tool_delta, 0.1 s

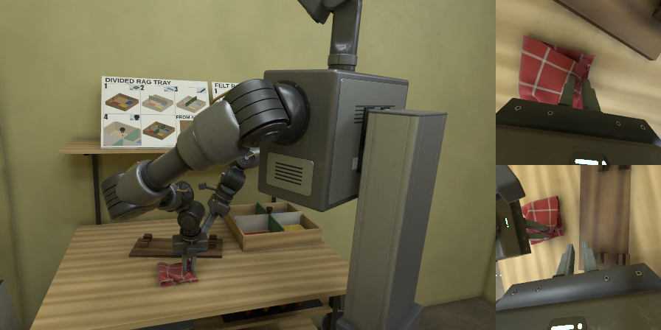R -136 498 1121, -46 88 -13, -27 0 96, 16. L -174 586 1006, -8 97 24, 95 0 30, 15. Base. Camera 614, 1 22 98, 100 -4 0

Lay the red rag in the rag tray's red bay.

R500500500500500500500 L501512500509499502500 B500500500
